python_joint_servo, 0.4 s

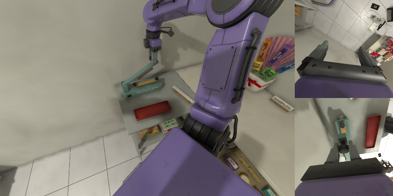R joints 165 21 -17 91 7 -82 -59, 469 -463 237, -1 0 -100, -91 41 1, 31. L joints 158 -14 -40 93 53 -95 -12, 459 399 302, 0 0 -100, 0 100 0, 94. Torso joints 673. Head -45 52. Camera 103 -55 582, 43 -43 -79, -71 -71 0
right.servo_j([2.887, 0.370, -0.301, 1.587, 0.121, -1.432, -1.028])
right.gripper.move(0.031)
left.servo_j([2.764, -0.243, -0.697, 1.622, 0.928, -1.657, -0.202])
left.gripper.move(0.094)
torso.move(0.673)
head.move(-0.786, 0.909)

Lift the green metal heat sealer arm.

right.servo_j([2.841, 0.207, -0.129, 1.408, 0.351, -1.687, -0.801])
right.gripper.move(0.021)
left.servo_j([2.761, -0.240, -0.698, 1.619, 0.928, -1.657, -0.203])
head.move(-0.784, 0.909)
